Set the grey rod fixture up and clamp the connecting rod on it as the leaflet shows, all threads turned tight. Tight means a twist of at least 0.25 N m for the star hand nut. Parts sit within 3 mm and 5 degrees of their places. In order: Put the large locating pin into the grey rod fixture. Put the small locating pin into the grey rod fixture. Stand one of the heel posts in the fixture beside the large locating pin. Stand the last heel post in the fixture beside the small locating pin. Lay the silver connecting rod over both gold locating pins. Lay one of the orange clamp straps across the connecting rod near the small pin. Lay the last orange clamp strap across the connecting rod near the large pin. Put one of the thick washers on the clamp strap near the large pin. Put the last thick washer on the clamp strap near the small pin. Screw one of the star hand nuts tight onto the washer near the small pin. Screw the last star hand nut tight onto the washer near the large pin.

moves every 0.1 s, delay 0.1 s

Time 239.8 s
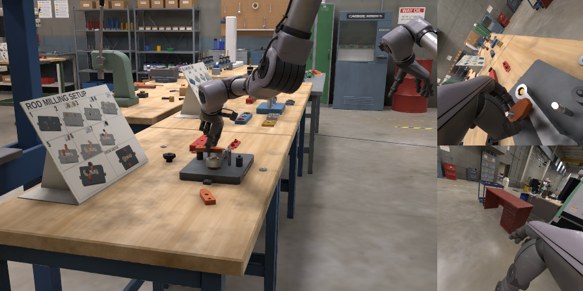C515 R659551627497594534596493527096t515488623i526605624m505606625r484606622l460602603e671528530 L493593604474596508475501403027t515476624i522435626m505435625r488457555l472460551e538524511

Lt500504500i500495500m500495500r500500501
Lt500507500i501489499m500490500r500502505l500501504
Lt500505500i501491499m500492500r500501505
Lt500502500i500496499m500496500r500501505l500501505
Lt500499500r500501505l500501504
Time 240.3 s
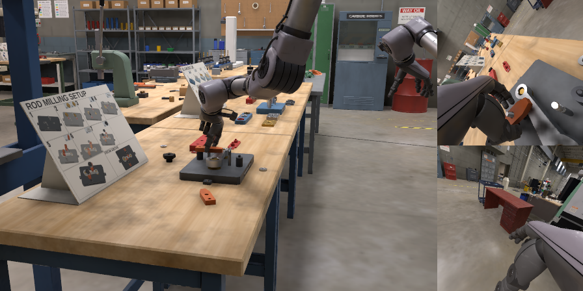C515 R659551627497594534596493527096t515488623i526605624m505606625r484606622l460602603e671528530 L493593603474596508475501403041t515482624i523425625m505426625r488458560l473461554e537524511

Li500501500r500501505l500501504
Lr500501504l500501503
Lr500501502
hold
L500499500
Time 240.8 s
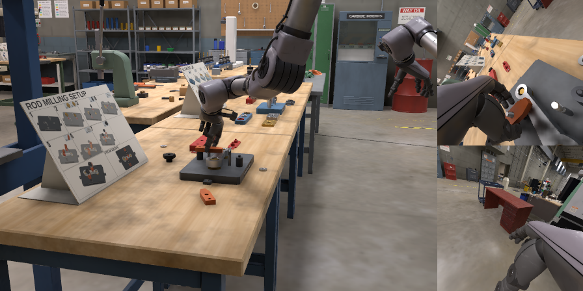C515 R659551627497594534596493527096t515488623i526605624m505606625r484606622l460602603e671528530 L493593603474596508475501403040t515481624i523426625m505426625r489460566l473462559e537524511

L500497500
L500493499
L500486497501501500500
L499480492504504499500
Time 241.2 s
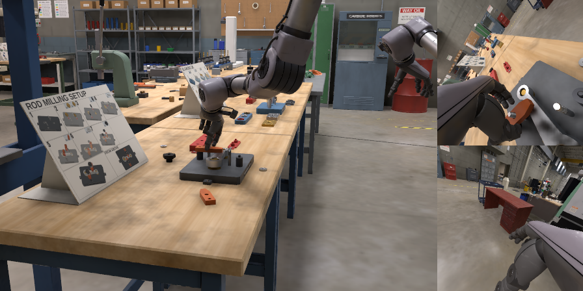C515 R659551627497594534596493527096t515488623i526605624m505606625r484606622l460602603e671528530 L493591603474596508475501403040t515481624i523426625m505426625r489460566l473462559e537524510

L498481481507509499500t500502500i500498500m500498500
L498489466509515499500
L499497458507519500500
L499501455503520503500
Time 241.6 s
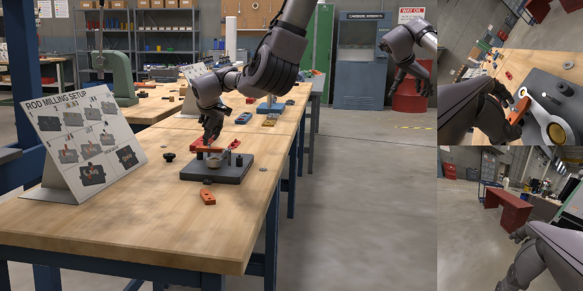C515 R659551627497594534596494527096t515488623i526605624m505606625r484606622l460602603e672528530 L493585593477595522460511409043t515482624i523425625m505424625r489460566l473462559e531522496

L499503455499520505500
L499506454495519505500
L498507455493518505500
L498508457492518506500
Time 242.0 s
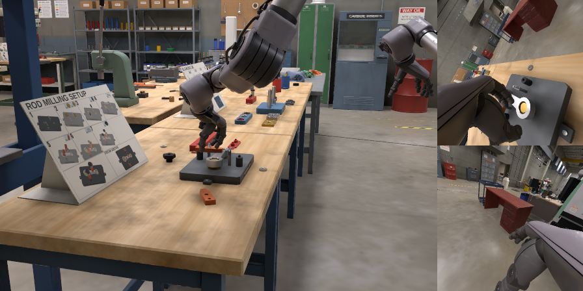C515 R659551627497594534596494527096t515488623i526605624m505606625r484606622l460602603e672528530 L493586574477594525435504424044t515482624i523424625m505424625r489460566l473462559e521515478

L498510455492518506500
L499510456492518504500
L498512454492518502500
L497513455494517500500
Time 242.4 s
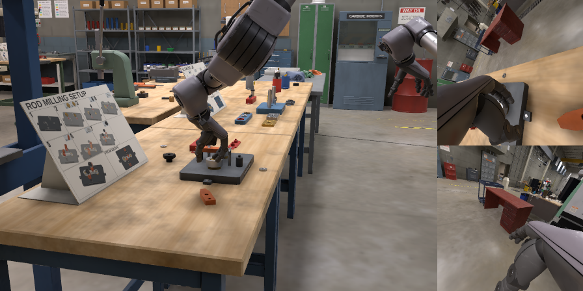C515 R659551627497594534596494527096t515488623i526605624m505606625r484606622l460602603e672528530 L493590554476595521417491445044t515482624i523424625m505424625r489460566l473462559e515508468

L497514457496516497500
L497514462499515493500
L497513468501512493500
L498511477502507494500
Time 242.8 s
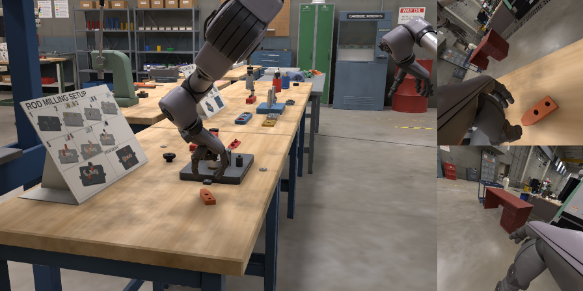C515 R659551627497594534596493527096t515488623i526605624m505606625r484606622l460602603e672528530 L493596536487597522406495466044t515482624i523424625m505424625r489460566l473462559e510501464

L499509485501504496500
L500506492501502498500
L500504496
hold
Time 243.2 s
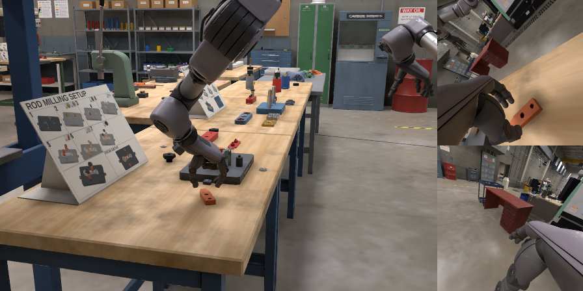C515 R659551627497594534596493527096t515488623i526605624m505606625r484606622l460602603e671528530 L493600530492596525404500472044t515482624i523424625m505424625r489460566l473462559e509501464

hold
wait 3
L500503500
L500507500
L500510500499500500500
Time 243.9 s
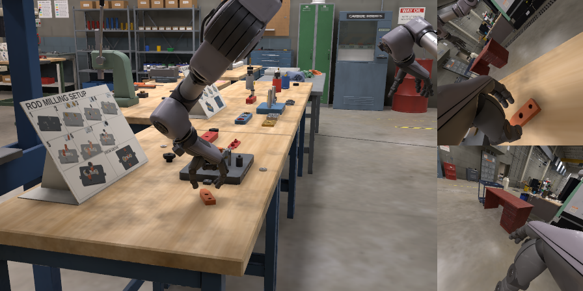C515 R659551627497594534596493527096t515488623i526605624m505606625r484606622l460602603e671528530 L493600530492596525404500472044t515482624i523424625m505424625r489460566l473462559e509501465

L500512500
L500512500
L500510500
L500507500
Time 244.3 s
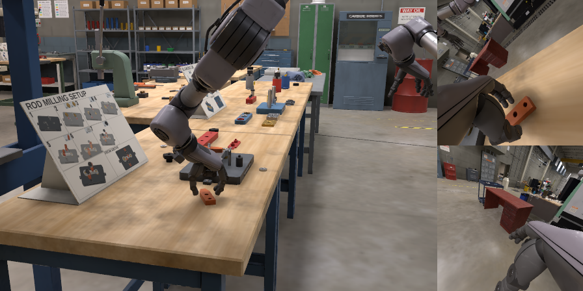C515 R659551627497594534596493527096t515488623i526605624m505606625r484606622l460602603e671528530 L493605530493597524404500472044t515482624i523424625m505424625r489460566l473462559e512505468

L500504500
L500502500
L500501500500500500500
hold
hold
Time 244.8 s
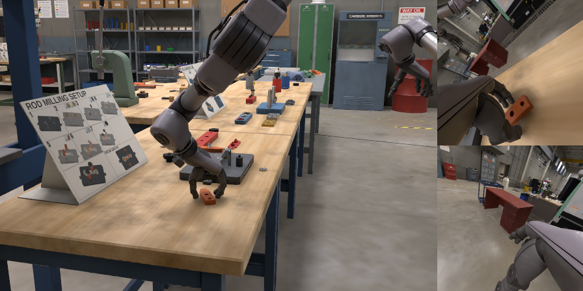C515 R659551627497594534596493527096t515488623i526605624m505606625r484606622l460602603e671528530 L493607530493597524404500472044t515482624i523424625m505424625r489460566l473462559e513507470

L500501500500500500500t500497500i500503500m500503500
Lt500495500i500504500m500505500
hold
Lt500496500i500504500m500504500
Lt500497500i500504500m500504500
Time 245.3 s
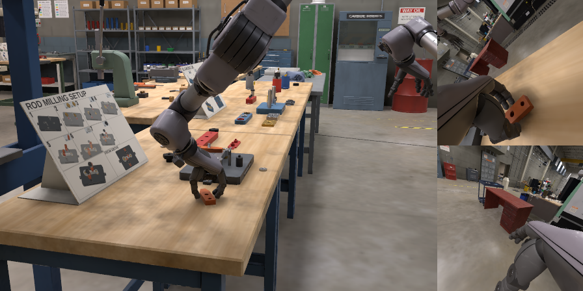C515 R659551627497594534596493527096t515488623i526605624m505606625r484606622l460602603e671528530 L493607530493597524404501472037t515479624i523426625m505428625r489460566l473462559e513507470

Li500504500m500504500
Lt500497500i500505500m500504500
Lm500504500
Lt500497500i500505500m500505500
Lt500502500i500505500m500499500
